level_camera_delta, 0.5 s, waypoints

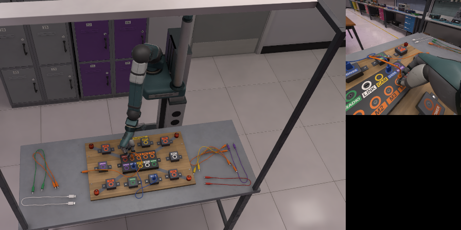R -57 1777 1156, 39 84 -37, -78 10 -62, 0, tips 15 39 125, 15 60 126, 6 45 66. Base. Camera 1846, 8 77 63, 100 -10 0

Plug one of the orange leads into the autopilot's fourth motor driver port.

R498502498499500500500t500512496i502487496m500500498 B500500500
